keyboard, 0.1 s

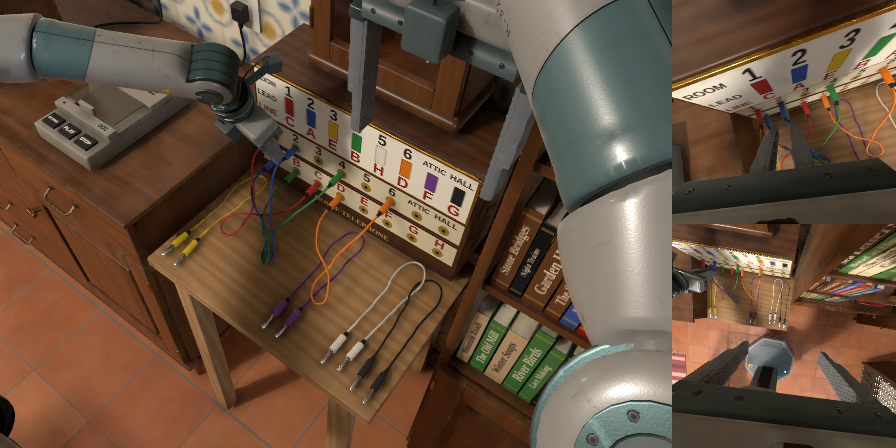R 92 367 374, 0 100 0, 80 0 -60, 128. L -97 750 748, 25 91 33, 70 7 -71, 20. Base. Camera 917, 2 79 61, 100 -3 0

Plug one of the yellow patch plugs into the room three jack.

L> a10 f3 s7 k1 e8 j4
